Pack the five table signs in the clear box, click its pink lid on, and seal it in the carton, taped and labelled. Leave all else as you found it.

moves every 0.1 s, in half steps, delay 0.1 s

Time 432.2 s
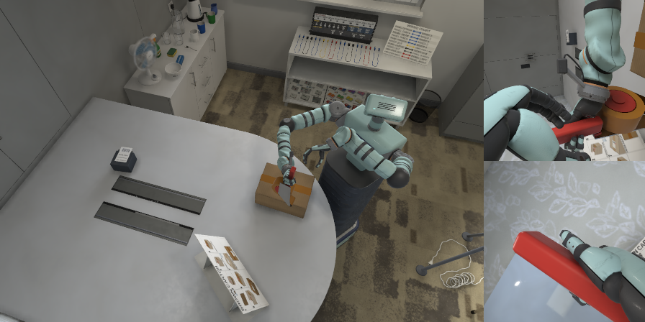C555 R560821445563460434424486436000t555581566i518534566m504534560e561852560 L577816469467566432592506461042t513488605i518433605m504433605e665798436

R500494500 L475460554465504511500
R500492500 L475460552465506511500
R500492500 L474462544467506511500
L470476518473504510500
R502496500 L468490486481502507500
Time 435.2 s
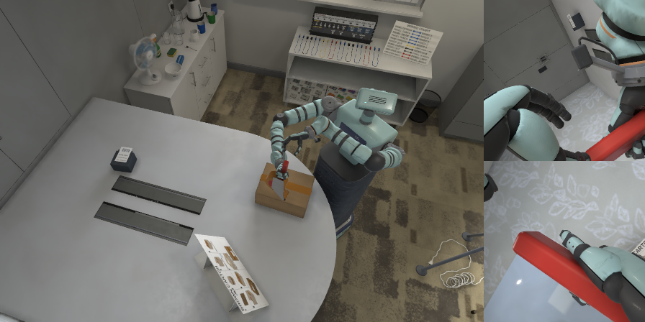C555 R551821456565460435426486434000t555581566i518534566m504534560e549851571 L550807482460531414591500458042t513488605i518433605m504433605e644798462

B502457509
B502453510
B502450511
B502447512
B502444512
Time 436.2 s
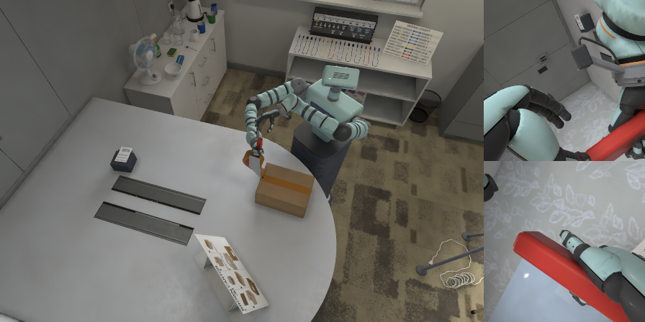C555 R520820493571460442433486427000t555581566i518534566m504534560e507851607 L517807519468531410594500466042t513488605i518433605m504433605e612798508

B503431515
B503429515
B503429516
B504428516
B504428516
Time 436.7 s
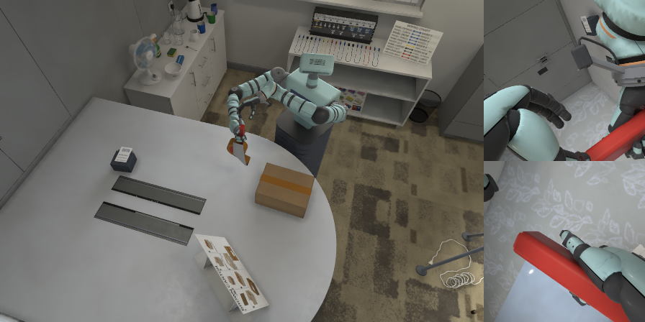C555 R501820513574460446437486424000t555581566i518534566m504534560e485851624 L496807539473531409596500471042t513488605i518433605m504433605e594798530

B503428516
B503428515
B503429515
B503430515
B503431515
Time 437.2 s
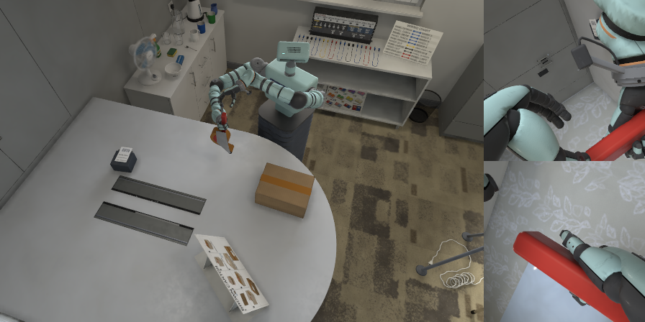C555 R475820537577460451442486420000t555581566i518534566m504534560e449851648 L469807562479531407598500478042t513488605i518433605m504433605e565798562

B503433515
B503435515
B503437514
B503439513
B503442513
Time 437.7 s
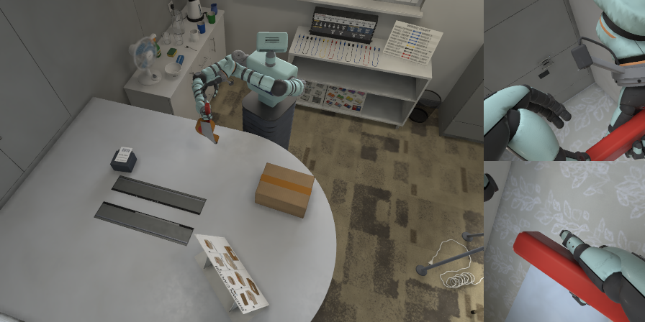C555 R455821553580460455446486417000t555581566i518534566m504534560e426851661 L448807577484531406599500483042t513488605i518433605m504433605e546798580

B502445512
B502448511
B502451511
B502455510
B502459509
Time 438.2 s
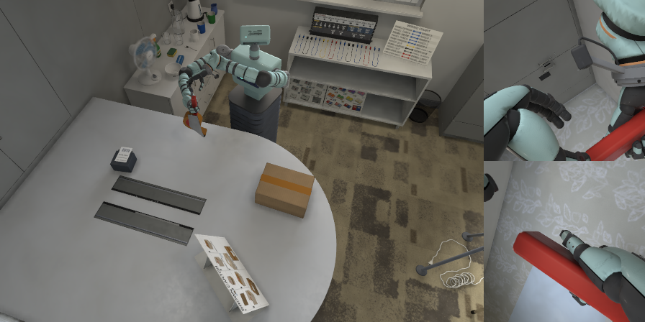C555 R435820568582460459450486414000t555581566i518534566m504534560e398851676 L427807592488531406599500488042t513488605i518433605m504433605e522798601

B501463508
B501467507
B501471506
B501475506
B501479505
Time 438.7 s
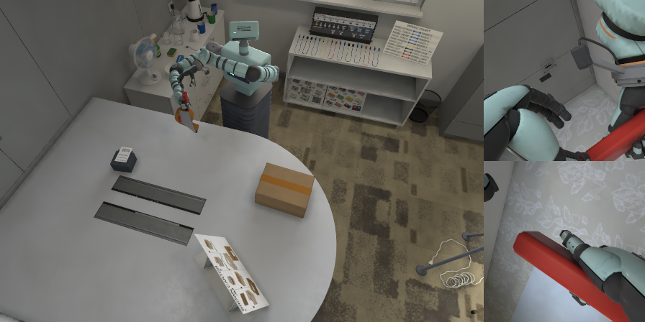C555 R424820575583460461453486413000t555581566i518534566m504534560e384851682 L414807599491531405600500491042t513488605i518433605m504433605e510798611

B500484503
B500489502
B500494502
B501497501
B505494500
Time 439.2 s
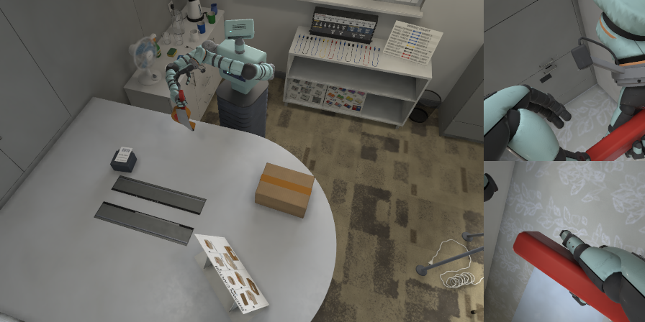C555 R420821578583460462453486413000t555581566i518534566m504534560e380851684 L411807602492531405600500491042t513488605i518433605m504433605e506798614

B512485501
B519476502
B525468502
B530461502
B535456503
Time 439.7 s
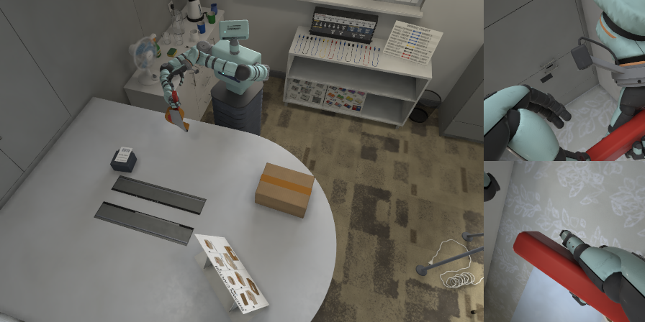C555 R404820576584460462454486412000t555581566i518534566m504534560e361850683 L394807599492531405600500492042t513488605i518433605m504433605e487799614

R499496504 B538452504
B538450504
B538451503
B537453503
B534456503
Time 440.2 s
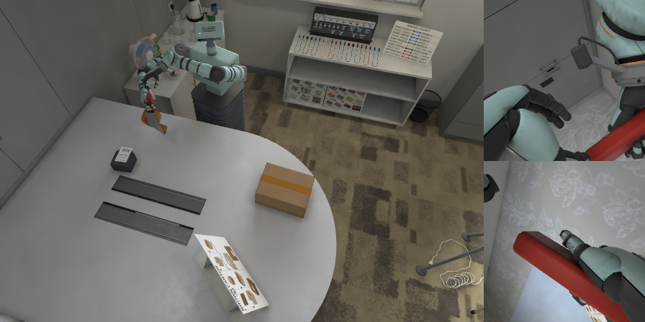C555 R370821572584460463455487412000t555581566i518534566m504534560e327851678 L360807595494531405600500493042t513488605i518433605m504433605e455798611

B530461503
B525468502
B518477501
B511486501
hold
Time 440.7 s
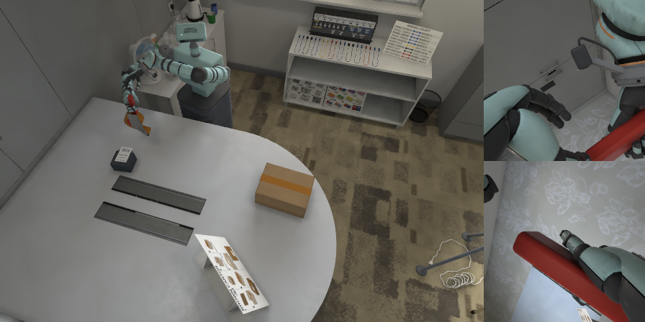C555 R350821569584460464456487411000t555581566i518534566m504534560e308851675 L339807593495531405600499494042t513488605i518433605m504433605e437798609

hold
hold
hold
hold
hold
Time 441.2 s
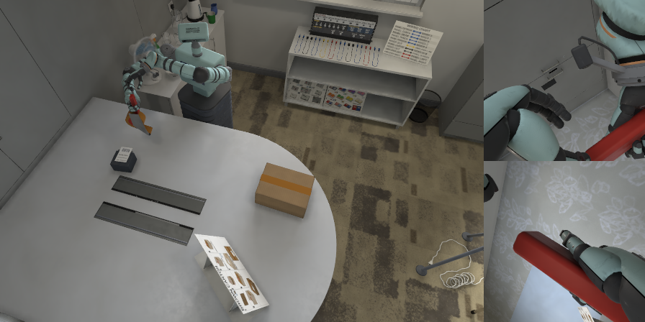C555 R353820570585460464456486411000t555581566i518534566m504534560e307851675 L343806593494531405600500494042t513488605i518433605m504433605e436798609

hold
hold
hold
hold
R509496505500500500500 L511502476501500504500t500499500
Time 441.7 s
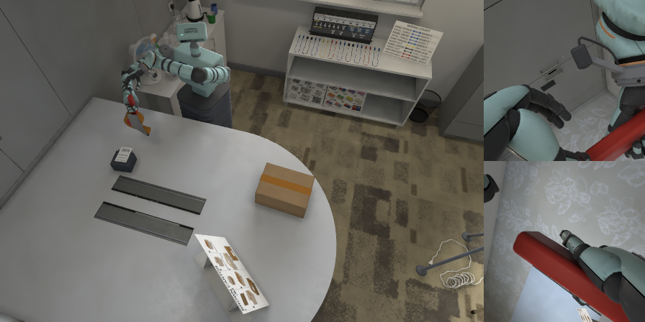C555 R352820570584460464456486411000t555581566i518534566m504534560e307851675 L341807593494531405600500494042t513488605i518433605m504433605e436798609

L507510451501498506500t500495500i500503500m500502500
L503510447501498506500t500499500i500502500
L500504456t500496500i500503500
L499500462t500501500i500501500
L500496472i500499500
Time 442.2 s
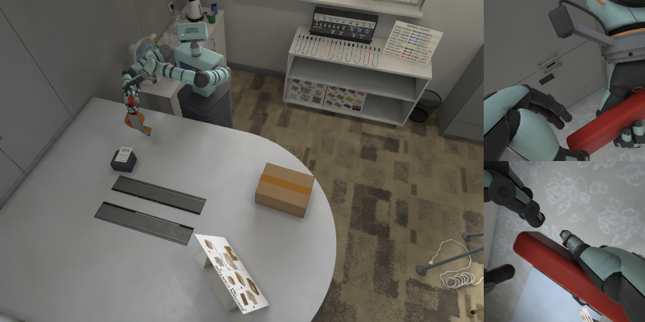C555 R352821569584459464456487411000t555581566i518534566m504534560e307851675 L341809579494532405600503495037t513485605i518436605m504435605e438803604

L504494487i500499500
hold
hold
Lt500497500i500503500m500503500
Lt500495500i500505500m500505500
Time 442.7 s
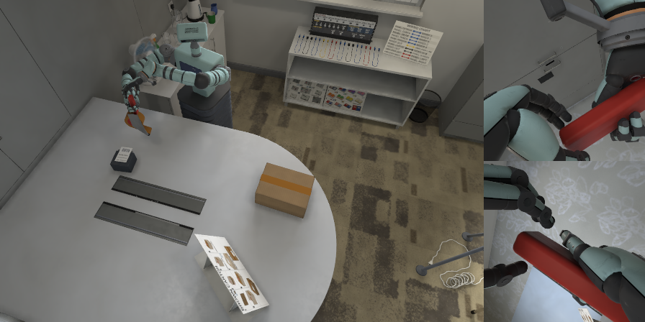C555 R352821570584459464456487411000t555581566i518534566m504534560e307851675 L342809578494531405600503495038t513486605i518435605m504435605e439804603

Lt500495500i500505500m500505500
Lt500495500i500505500m500505500
R505494503 Lt500496500i500505500m500505500
Lt500496500i500505500m500505500
Lt500495500i500505500m500505500
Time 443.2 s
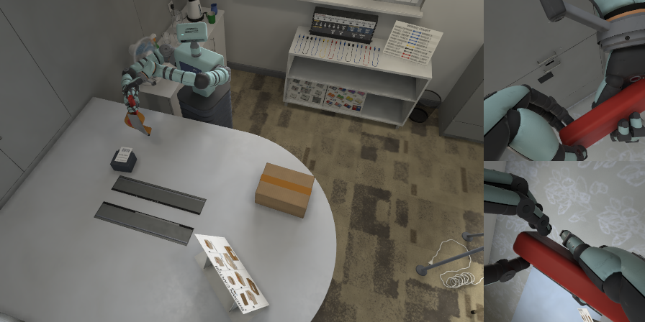C555 R352821569584459464456487411000t555581566i518534566m504534560e307851675 L342809577494531405600503495023t513479605i518444605m504443605e439804603

L502496502t500495500i500505500m500505500
Lt500500499i500506500m500503500
Lt500493498i500504499m500502499
Lt502481494i499510496m500505497
Lt503470489i499516493m500508496
Lt503469487i499518492m500509496
Li499519492m500510496
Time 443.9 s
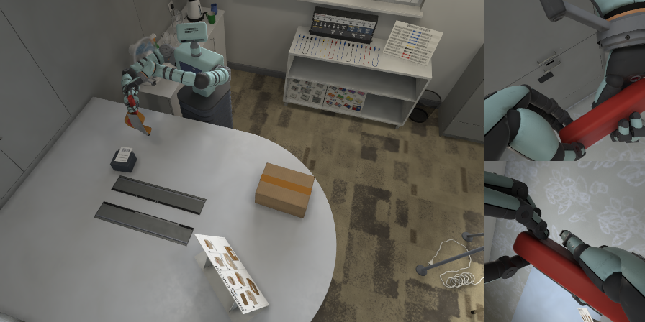C555 R352821569584459464456487411000t555581566i518534566m504534560e307851675 L341809577494531405600503495016t513476604i518448605m504447605e438804603

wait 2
Rm501501494
Ri500503502m501503503
Ri501515513m500514520
Ri501522516m500525527
Rt500499501i501524514m500527523
Ri501518507m500517510
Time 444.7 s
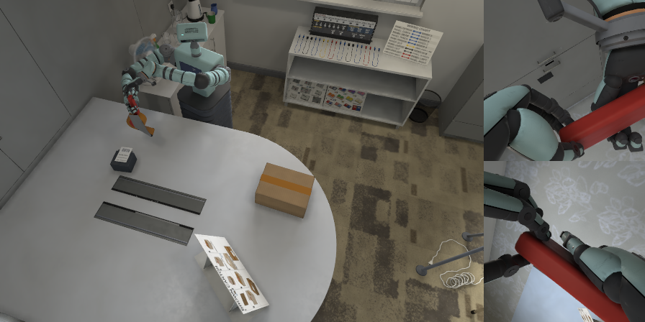C555 R352820569584460464456487411000t554581567i519554583m504555587e307851675 L342809577494531405600503495016t511476604i518448605m503446605e438804603

Rt500499500i500508502m500508503
Ri500502500
R496496503i500503502m500506503
R460496501500500502500t500500501 L505496503
R421496501i500505503m500507503 L508496499500496502500t506470487m501511495
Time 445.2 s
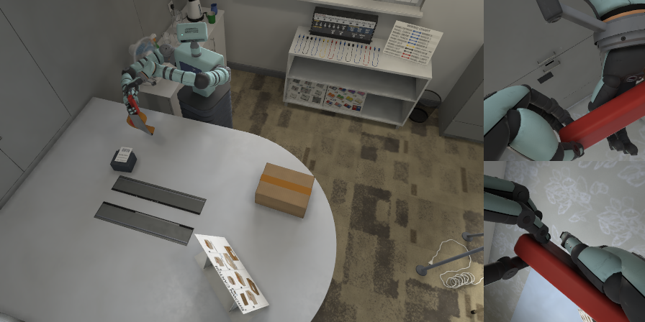C555 R348821569584460464456487411000t554580567i519564587m504566592e306848676 L342809577494531405600503495016t512476604i518448605m503446605e439804603

R418494503 L518496483502488502500
R434494507 L530498470506482501500
R453494508m500501500 L544498454508474501500
R467494509 L555500444510466501500
R471496508 L559500442512464500500
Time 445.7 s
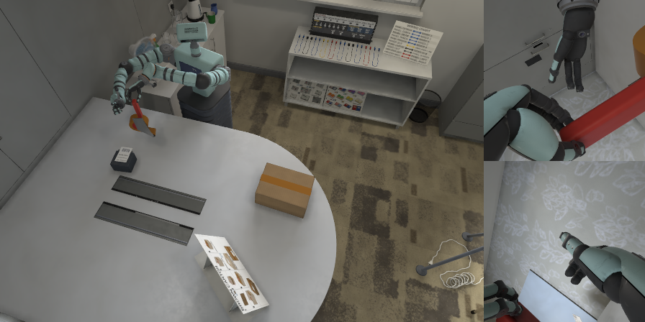C555 R331820570585460464456486411000t554580567i519567588m504571594e305841679 L349810568510536407599504512016t513476604i518448605m504446605e440804603

R471496510500502502500 L557500442512466500500e500496502
R473496512501502506500 L553504444510466501500
R475498511501502510500i500494497m500493497 L550506449510466503500
R477498511502502516500i500484489m500482488 L544514452511468505500
R479500511505504522500i500486489 L542520454511470507500
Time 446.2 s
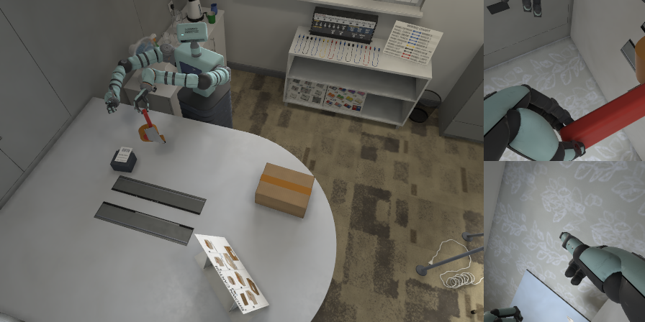C555 R322820572587468462456484412000t554580567i519560584m504562589e303837681 L366814551540548422589501547016t513476604i518448605m504446605e441805602

R485502510506506527500t500500499i500497498m500497498 L541524458511472509500
R489504510506506531500t499501499i500497498m500497497 L539528462512472511500
R491502511509506533500t498501499i500497497m500496496 L538532465512474511500
R491504511509508535500t496502499i500496496 L536532465510474511500
R491504511507508537500i500496495m500495495 L536534465510474511500
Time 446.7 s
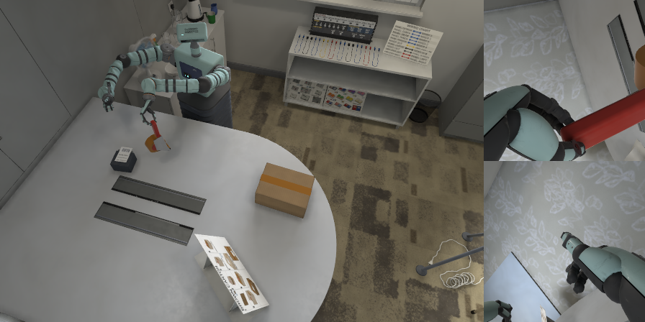C555 R317823574590497456456477413000t552582566i519551576m504552580e302829685 L376824539554560441573502568016t513476604i518448605m504447605e441809599

R493506511507506535500t496502499i500496495m500496495 L536534467510474511500
R493508511509506535500t496501499 L534532467510474511500
R493512509509508537500t497501500i500498497m500498497 L530530470510476511500
R493520509507508537500t506497501i500500499m500500498 L527526476507480509500
R493528511507506535500m500500499 L524522481507482507500
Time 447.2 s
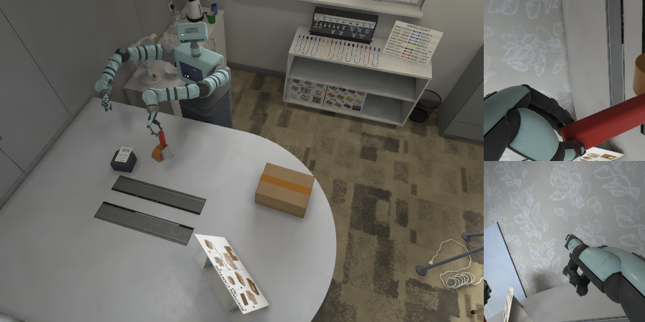C555 R314829575581530450459468414000t548583566i519547571m504548574e303821689 L385834530560570460555501584016t514476604i518447605m504447604e439815597

R493536511509506535500 L516518488505484507500
R493542511509506537500 L511518492503486508500
R493550511509506537500 L510514497501488508500
R495554509509508535500 L508512499501490506500
R495556509507508535500 L508512499501490506500
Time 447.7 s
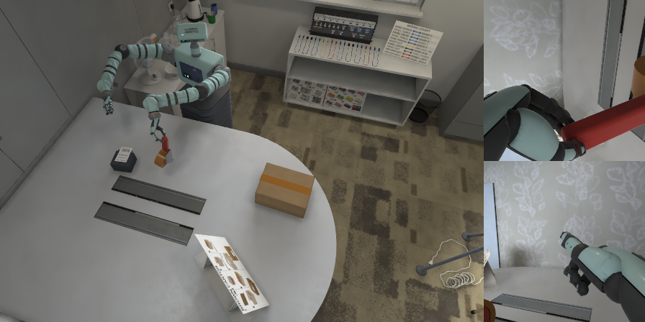C555 R311843577563559449466463414000t554580567i519547571m504548574e303817691 L388840527560575471543501590016t514476604i518447605m504447604e436818597

R495556509507506535500 L508512499503490506500t503470487i498520491m500509497
R495556509509506535500 L506512499503490506500
R495556509509508535500 L506512499501490508500
R495558509509508537500 L508512499501490508500
R497558508509506537500 L508512499501490506500
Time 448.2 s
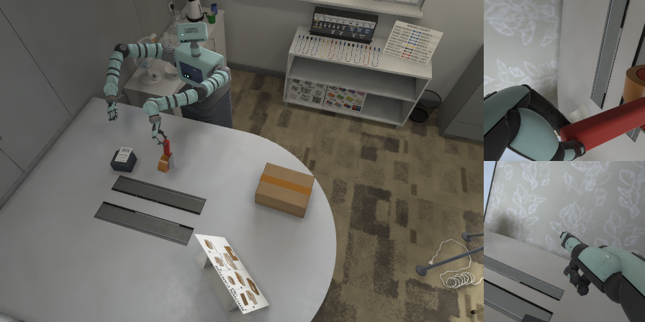C555 R308861579535580451474458413000t554580567i519547571m504548574e304816691 L389845526558579479534501594016t513476604i513447605m504447604e434821597

R497556508509506535500 L508512499501490506500
R495556509509508535500 L508512499501490506500
R495558509507508537500 L508512499501490506500
R495558509507508535500 L508514499501488506500
R497548508508506529500 L508522499501486510500t502470487
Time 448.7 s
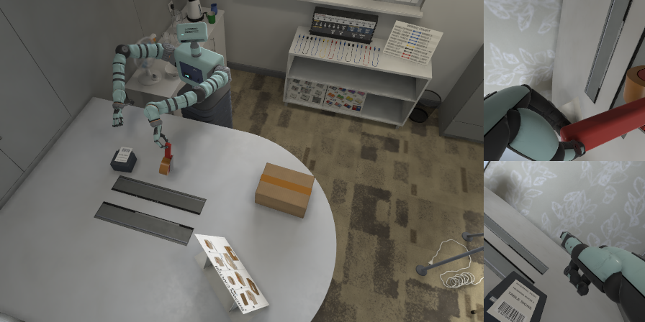C555 R305879580503590456482457411000t554580567i519547571m504548574e307815686 L390851524556582486523500597016t513476604i514447605m504447605e431824597

R497536506507504523500 L508536501502486514500
R501518504504502514500 L514556502502486518500e520518485
R503504504 L518578502505488524500e543522476
L526580498504492528500
L530580500504498532500t509472488i503521491m500513495
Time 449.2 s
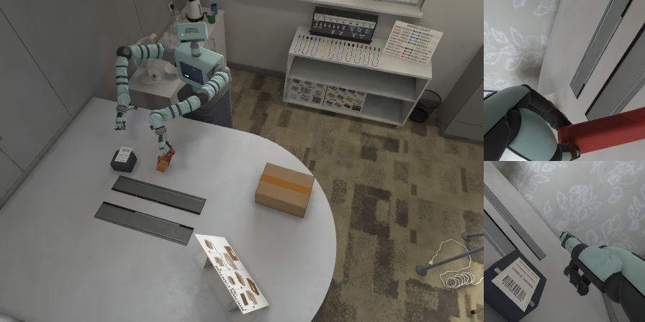C555 R304884581492591459485458410000t554580567i519547571m504548574e309815683 L393866524543590495512500599016t506475604i514447605m504445606e436828594

L534580499505500534500
L534578499503500534500t512472488m499514494
L531576502503500534500
L529576502503500534500t514472488m500515493
L524576501503500534500
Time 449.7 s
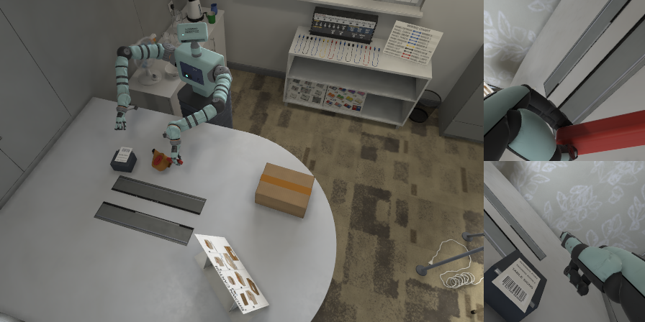C555 R304884581492591459485458410000t554580567i519547571m504548574e309815683 L401892523510600499512499599016t505474603i514448605m503444607e463839586

L520572499503500534500
L516568500502498530500t515472488i502520491e538538501
L514560500502498528500e531536502
L510554501501500524500e523534503
L508546501499498522500
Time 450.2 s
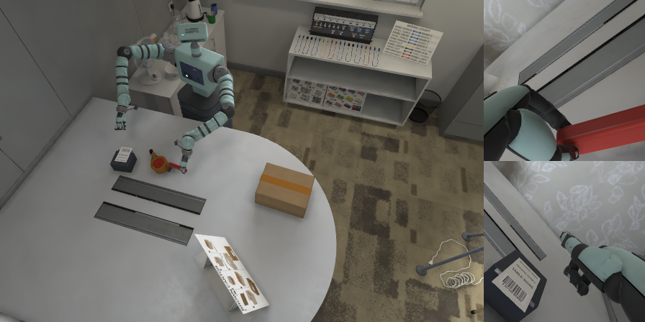C555 R304884581492591459485458410000t554580567i519547571m504548574e309815683 L404910522484599503512499599016t506475603i513448605m504444607e473848587

L506542503499498520500t515471487
L505538503500498516500t512477492i503517493m500511495
L502522502499498510500t502492498i501505499m500503499
Lt496499499i499499500m500498501
Lt495500499i498498500m500497501
